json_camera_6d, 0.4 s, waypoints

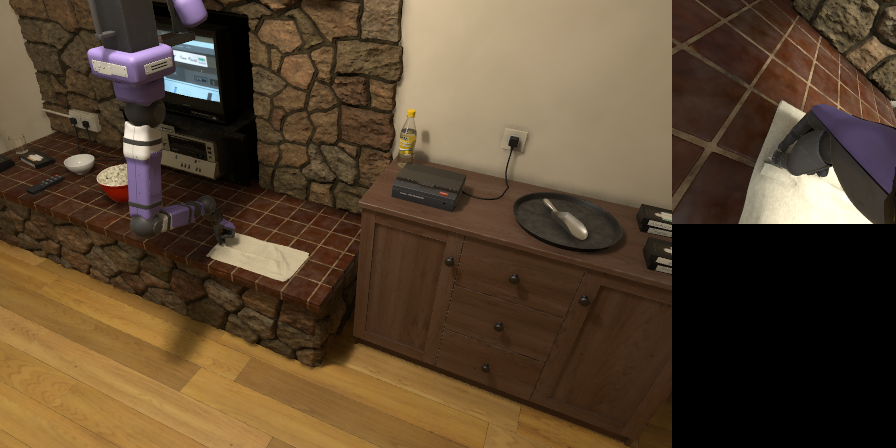R -496 77 2027, -16 90 40, 55 -25 79, 0, tips 16 43 124, 16 60 122, 6 38 88, -8 31 79, -18 32 70. Base. Camera 1241, 3 -83 -56
{"arm": {"position": [-0.496, 0.077, 2.027], "rotation": [-0.817, -0.347, 0.461, 0.554, -0.249, 0.794], "gripper": 0.000, "thumb": [0.016, 0.043, 0.124], "index": [0.016, 0.060, 0.122], "middle": [0.006, 0.038, 0.088], "ring": [-0.008, 0.031, 0.079], "little": [-0.018, 0.032, 0.070]}, "base": [0.000, 0.000, 0.000]}

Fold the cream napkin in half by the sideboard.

{"arm": {"position": [-0.499, 0.071, 2.016], "rotation": [-0.812, -0.350, 0.467, 0.563, -0.254, 0.787], "gripper": 0.000, "thumb": [0.015, 0.047, 0.122], "index": [0.018, 0.053, 0.120], "middle": [0.006, 0.037, 0.087], "ring": [-0.008, 0.031, 0.078], "little": [-0.018, 0.032, 0.071]}, "base": [0.000, 0.000, 0.000]}
